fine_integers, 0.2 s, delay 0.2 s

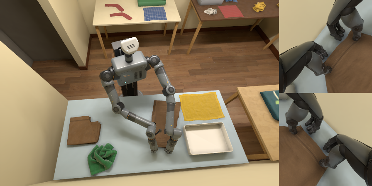R 704 -14 19, -5 3 -100, 99 -12 -6, 38, tips 17 20 124, 26 74 124, 6 74 124, -15 75 121. L 750 98 19, -6 3 -100, -77 64 6, 38, tips 17 -20 124, 26 -74 124, 6 -74 124, -15 -75 121. Base. Camera 791 -186 1329, -44 16 -88, 35 93 0
70379,-1363,1906,-23125,-20438,339,3783,1670,1965,12388,2602,7414,12448,560,7381,12430,-1505,7455,12126,74964,9791,1891,13215,-28067,-767,3806,1681,-1980,12375,2604,-7431,12425,560,-7440,12435,-1508,-7477,12087,0,0,0

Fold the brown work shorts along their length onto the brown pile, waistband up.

70421,-1345,1315,-22811,-20159,856,4104,1677,1734,12364,2608,7336,12448,560,7373,12434,-1503,7435,12120,75023,9794,1300,13123,-27849,-1521,3937,1691,-1877,12431,2606,-7483,12391,560,-7432,12439,-1524,-7460,12085,-2,0,3
